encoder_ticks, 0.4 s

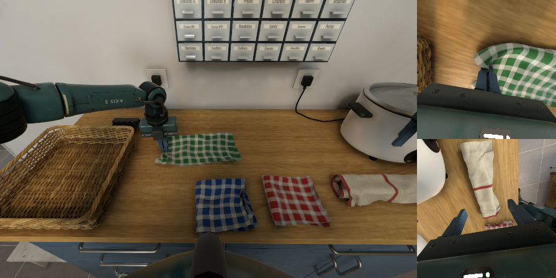R joints 113 85 -103 100 -86 99 -75, 387 -479 1056, 1 1 -100, -100 1 -1, 91. L joints 94 25 -112 71 -81 72 -130, 559 158 914, 1 0 -100, 9 -100 0, 3. Torso joints 424. Base. Head 0 42. Camera 112 0 1358, 74 0 -67, 0 -100 0
3336,3013,874,3181,1068,3174,1196,91,3113,2332,779,2861,1131,2867,566,3,424,0,0,2048,2049,2526

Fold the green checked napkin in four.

3335,3012,874,3180,1069,3174,1196,91,3111,2327,779,2857,1130,2865,569,0,424,0,0,2048,2049,2526
